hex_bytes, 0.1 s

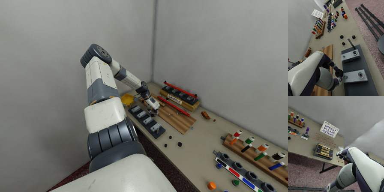R 463 177 -430, 0 100 0, 92 0 40, 96, tips 15 -12 123, 21 106 124, 4 106 125, -13 107 122, -28 104 102. L 66 534 500, 1 100 0, -87 1 50, 10, tips 15 -29 124, 15 -62 125, 7 -45 63, -10 -42 56, -22 -42 51. Base. Head 67 36. Camera 610, 0 59 81, 100 0 0

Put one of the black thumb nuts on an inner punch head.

800800800800800800000800800800800800800800800800800800800800800800800800800800800800FFF800800800800800800800800800800800800800800800800800800800800
